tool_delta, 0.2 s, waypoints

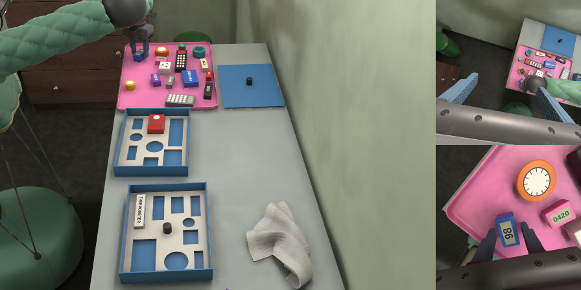R -289 934 1658, 0 100 0, 90 0 -43, 46. L -329 488 1805, 43 90 6, 14 0 -99, 110. Base. Camera 966, 1 65 76, 100 -2 0

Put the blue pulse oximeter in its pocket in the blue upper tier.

R500500502 L500500500 B500500500
